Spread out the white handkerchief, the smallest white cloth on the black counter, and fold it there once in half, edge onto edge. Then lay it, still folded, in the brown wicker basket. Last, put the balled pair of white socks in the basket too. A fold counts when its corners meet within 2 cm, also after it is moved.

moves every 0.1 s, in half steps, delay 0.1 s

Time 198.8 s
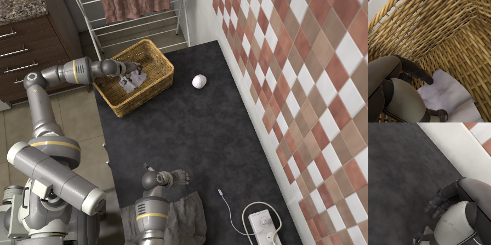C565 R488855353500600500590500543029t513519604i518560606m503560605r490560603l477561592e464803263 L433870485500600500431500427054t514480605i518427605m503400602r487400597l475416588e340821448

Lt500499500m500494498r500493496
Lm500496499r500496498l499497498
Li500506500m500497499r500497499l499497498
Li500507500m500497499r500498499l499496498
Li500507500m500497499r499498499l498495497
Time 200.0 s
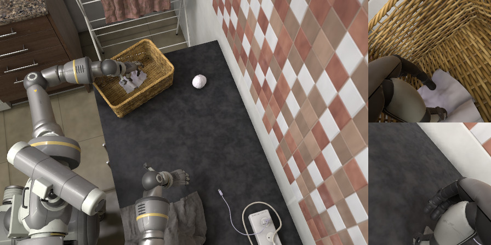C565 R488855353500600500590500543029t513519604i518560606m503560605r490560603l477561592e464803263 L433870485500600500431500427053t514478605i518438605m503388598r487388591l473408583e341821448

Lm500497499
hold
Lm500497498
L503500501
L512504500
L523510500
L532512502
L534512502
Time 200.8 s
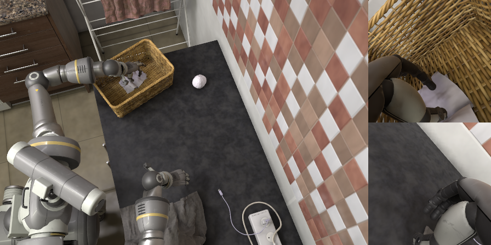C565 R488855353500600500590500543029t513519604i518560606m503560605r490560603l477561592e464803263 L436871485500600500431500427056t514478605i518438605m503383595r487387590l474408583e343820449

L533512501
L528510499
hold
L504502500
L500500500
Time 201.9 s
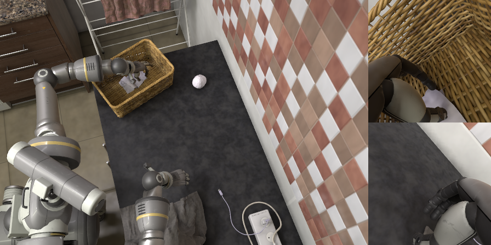C565 R488855353500600500590500543029t513519604i518560606m503560605r490560603l477561592e464803263 L443872487498600498430497428056t514478605i518438605m503383595r487387590l473408583e351820452

L499512510498504504500
L502516503498504501500
L503516501498502501500
L503514501
L504512500
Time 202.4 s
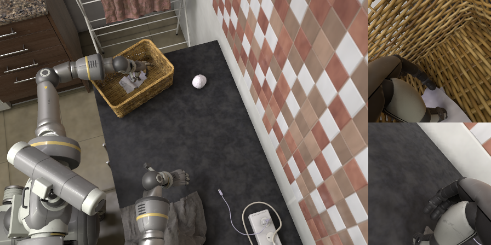C565 R488855353500600500590500543029t513519604i518560606m503560605r490560603l477561592e464804263 L443876489495600495428493431056t514478605i518438605m503383595r487387590l473408583e353820453

L503510498500502500500
L502506499
hold
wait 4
L501504497
L502504496
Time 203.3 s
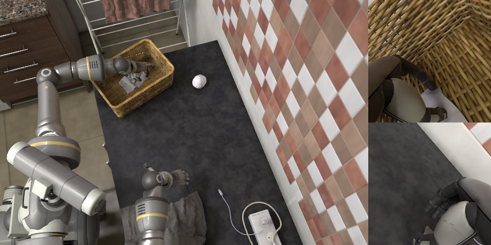C565 R488855353500600500590500543029t513519604i518560606m503560605r490560603l477561592e464804263 L443877489496600496428494431055t514478605i518439605m503383595r487387590l473407583e353820453

L502504496l499498498
L502504496
hold
L501504497
hold
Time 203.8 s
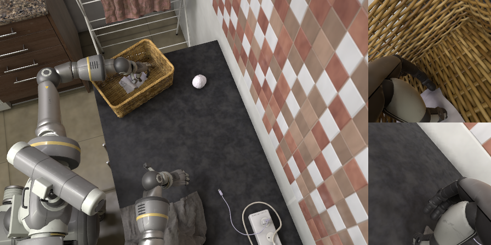C565 R488855353500600500590500543029t513519604i518560606m503560605r490560603l477561592e464804263 L444877488496600496428494431055t514478605i518439605m503383595r487387590l473407583e354820453

hold
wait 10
L499498498
L499492498
L497486499l499498498
L492480498
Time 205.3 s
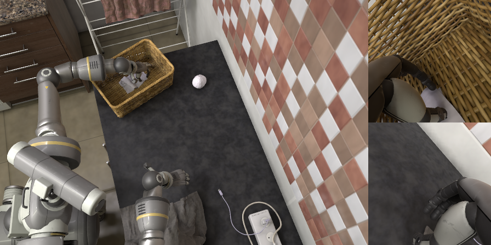C565 R488855353500600500590500543029t513519604i518560606m503560605r490560603l477561592e464804263 L444876488495600495428493431056t514478605i518438605m503383595r487387590l473406582e354820453

L482478497
L476480499
L483488499
hold
hold
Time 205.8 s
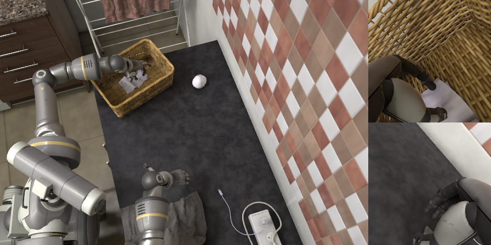C565 R488855353500600500590500543029t513519604i518560606m503560605r490560603l477561592e464803263 L440871488495600495428493431056t514478605i518438605m503383595r487387590l472407582e349820452

R500500500 L492486498498500504500t498510500i500495500m500535512r502534512l504524510
L483470496493500507500t498514499i500491500m500541510r503537512l504520510
L477456493490500511500t499516499i500489500m500535506r502528508l503511506
L473452491488500512500t500514499i500488500m500512499r501509501l501496498
L477456493490500511500t500512500i500489500m500498500r500497500l500491497
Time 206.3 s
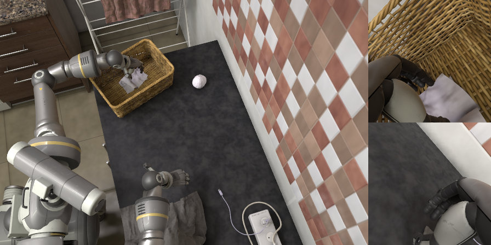C565 R488855353500600500590500543029t513519604i518560606m503560605r490560603l477561592e464803263 L436864486489599490428485432055t513493604i518428605m503422606r489422602l477426592e348821451

L482468494494500509500t500512500i500489500m500492500r500493500l500491496
L491484496496500505500t500511499i500492500m500490500r500491500l499490495
L497494499t500508499i500492499m500491500r501493500l499491496
Lt500505499m500495500r500495500l499494497
Ll499496498
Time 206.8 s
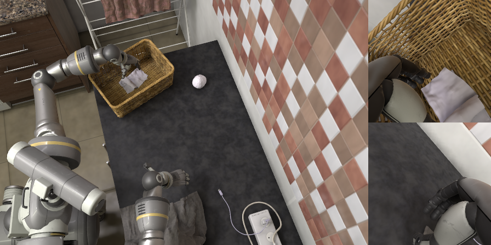C565 R488855353500600500590500543029t513519604i518560606m503560605r490560603l477561592e464803263 L432859485485598485429479433081t513509604i518413605m503411606r489412603l477414587e348820451

hold
L503498501
L508486502502500499500
L515468502504500495500
L525448503507498493500
L536432506510498489500
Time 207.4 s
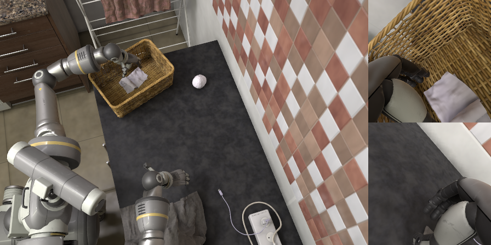C565 R488855353500600500590500543029t513519604i518560606m503560605r490560603l477561592e464803263 L434855486486598487429481432081t513511603i518411604m503411606r489410603l476412586e349820452

L551424504512498488500
L565428502513496490500
L581444497511496491500
L593462495510496494500
L599480493510494496500
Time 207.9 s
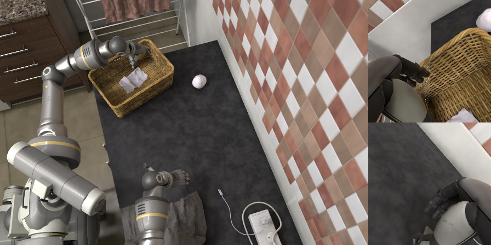C565 R488855353500600500590500543029t513519604i518560606m503560605r490560603l477561592e464803263 L450837487496600496430494429081t513511603i518411604m503411606r489410603l476412586e362817454

L601492489508492498500
L603498488505494497500
L603500488507494496500e596486488
L603502488508494498500e594488482
L600508488506492499500e598488475
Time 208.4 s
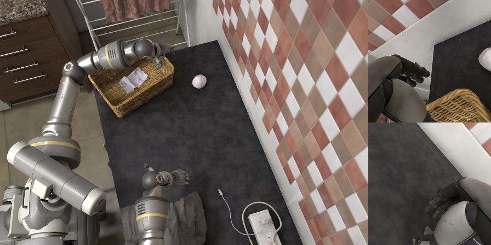C565 R488855353500600500590500543029t513519604i518560606m503560605r490560603l477561592e464803263 L477834484499600503434502425081t513511603i518411604m503411606r489410603l476412586e386810454

L599514489508492498500
L595532486506492499500
L584550488504492500500
L573566488504492500500
L559572489503494501500
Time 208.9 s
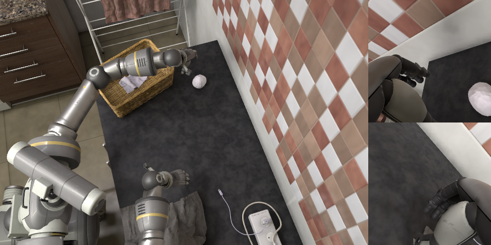C565 R488855353500600500590500543029t513519604i518560606m503560605r490560603l477561592e464803263 L503841481499600508440506421081t513511603i518411604m503411606r489410603l476412586e412808445

L547566492502494499500
L532548495
L518530496500496500500
L508514498
hold
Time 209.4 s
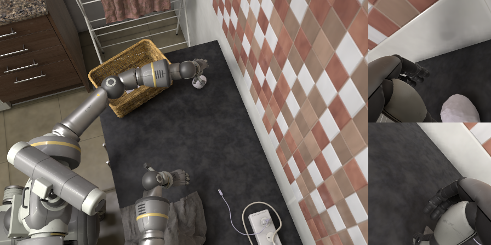C565 R488855353500600500590500543029t513519604i518560606m503560605r490560603l477561592e464803263 L514856479498600509444507418081t513511603i518411604m503411606r489410603l476412586e425813437

hold
hold
hold
L500516500t500498501i500502501m500502500r500502500l500501501
L498532501t500495501i500504501m500505500r500505500l501503502
L498552504
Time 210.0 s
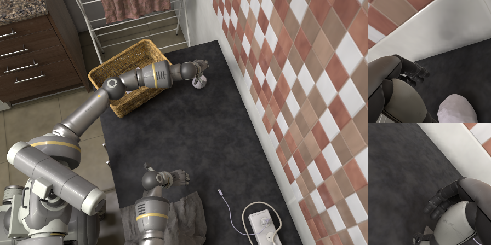C565 R488855353500600500590500543029t513519604i518560606m503560605r490560603l477561592e464803263 L515858479498600509444507417081t513510603i518412604m503411606r489411603l476413586e425814436

L498564504t500496501m501500500
L498564504t500491502i500504501m500501500
L499556506t500500501i500501500
L499546506t500498501i500503501
L499534503t500504499i500498499
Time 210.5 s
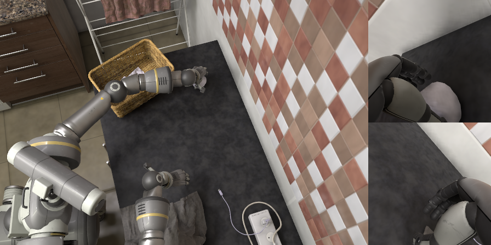C565 R488855353500600500590500543029t513519604i518560606m503560605r490560603l477561592e464803263 L514873480498600509444506417074t512502605i518417606m503415606r489415603l477416588e426820436

L500520500
Lt500502499
hold
hold
Lt500498500i500503500m500501500l500502501
Lt500495500i500506500m500505500r500504500l500504502
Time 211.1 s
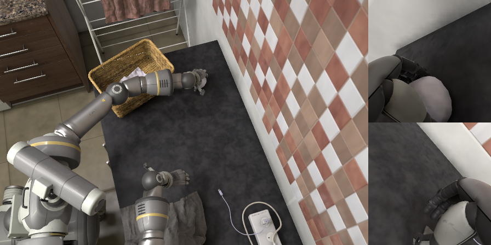C565 R488855353500600500590500543029t513519604i518560606m503560605r490560603l477561592e464803263 L514878481498600509444507418077t513505604i518416605m503415605r489415603l477416588e426822435

Lt500492500i500509500m500508500r500507500l500507503
Lt500490500i500510500m500511500r500510500l500509503
Lt500489500i500511500m500511500r500511500l500510502
Lt500488500i500512500m500512500r500511500l500510501
Lt500488500i500512500m500512500r500511500l500510500
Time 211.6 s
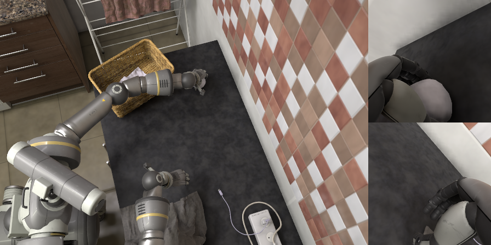C565 R488855353500600500590500543029t513519604i518560606m503560605r490560603l477561592e464803263 L514878481498600509444507418060t513497604i518426605m503424605r489424603l477425591e426822435

Lt500489500i500512500m500512500r500511499l499510500
Lt500502500i500512500m500513500r500512499l499511500
Li500512500m500513499r500512500l500511500
Lt500496500i500502500m500502499r500507500l500503500
Lt500484499i499503498m500501498
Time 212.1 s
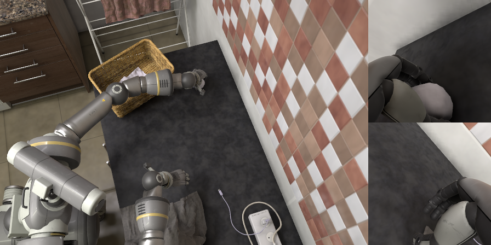C565 R488855353500600500590500543029t513519604i518560606m503560605r490560603l477561592e464803263 L514878481498600509444507418042t513495605i518442606m503441606r489441602l477443592e426822435

Lt500476497i499505497m500502498r501502499l500498500
Lt500477496i499508497
Lt500480496i500509498m501506498r500505499l500502500
Li500509499m501506499l500503500
Lt500485497r500506500
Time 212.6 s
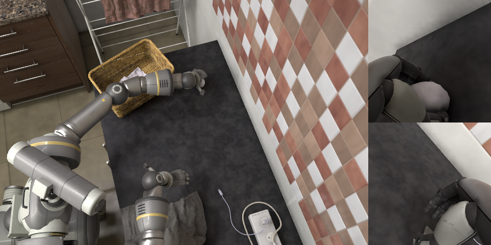C565 R488855353500600500590500543029t513519604i518560606m503560605r490560603l477561592e464803263 L514878481498600509444507418028t514483604i517443604m503442605r489442603l477443592e426822435

Lt500485497i500509498m500506499l500503500
Lt500484497i500510498m500506499r501506499l500503500
Li500510497m500506498
Lt500483496i500510497m500506498r500505499l500502500
Li500510497m500507498r500505499l500502500
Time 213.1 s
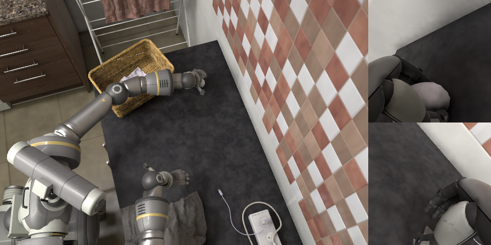C565 R488855353500600500590500543029t513519604i518560606m503560605r490560603l477561592e464803263 L514878481498600509444507418025t514482604i517445605m504444605r489446603l477447592e426822435

Lr500505499
hold
Lt500482496i499510498r501505499l501502499
hold
hold
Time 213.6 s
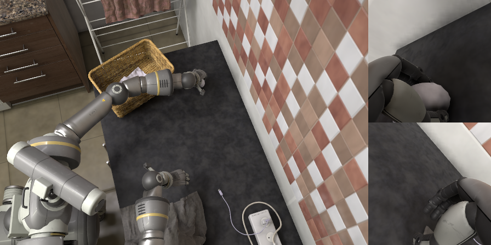C565 R488855353500600500590500543029t513519604i518560606m503560605r490560603l477561592e464803263 L514878481498600509444507418024t515482604i518446605m503446605r489447603l477449592e426822435

Lt499481495i500511496m500506498r500505499l500501500
Lm500507498
Lr501505498
L500498500i500510497r501506498l500501500
L498486501
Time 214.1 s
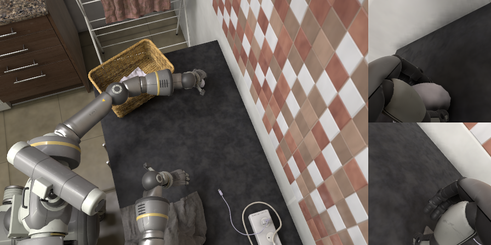C565 R488855353500600500590500543029t513519604i518560606m503560605r490560603l477561592e464803263 L514878481498600509444507418022t515482604i517447605m503447605r489449603l477450592e426822435

L496470500r500505498l500501500
L493448500i499511497
L491432501l500501500
L491426501
L493430500t499480495
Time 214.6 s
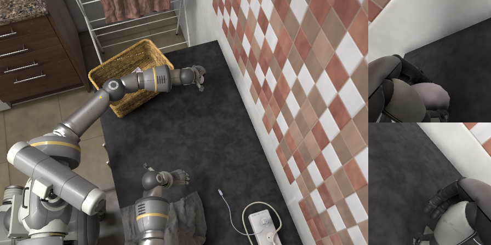C565 R488855353500600500590500543029t513519604i518560606m503560605r490560603l477561592e464803263 L513868481498600509444507417022t515482604i517447605m503447605r489450603l477451592e424817438

L494446499
L497464499l500501500
L498482501m501507498
hold
hold
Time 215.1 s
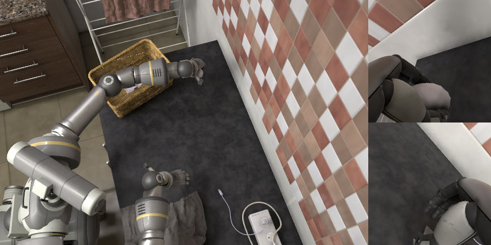C565 R488855353500600500590500543029t513519604i518560606m503560605r490560603l477561592e464803263 L512855481498600509444507418022t515482604i517447606m503447605r489450603l476452592e422812439

Li500512497
L500498500
L494486499500502500500
L488466500498502501500t499479495i500512496m500507498l500502500
L481442500497504502500
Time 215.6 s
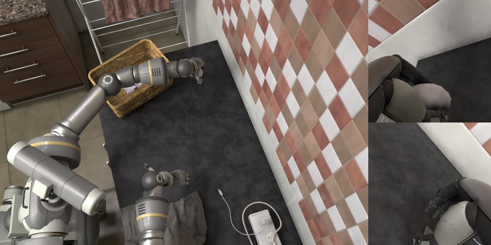C565 R488855353500600500590500543029t513519604i518560606m503560605r490560603l477561592e464803263 L511853481498600509443506418022t515482604i517447606m504447606r489450603l476452592e421811440

L473424498494506501500
L457418496489506505500t499478494i500513496m500508497
L440420497484508505500
L422438496483512506500
L406462496479516508500l501501500e421504536
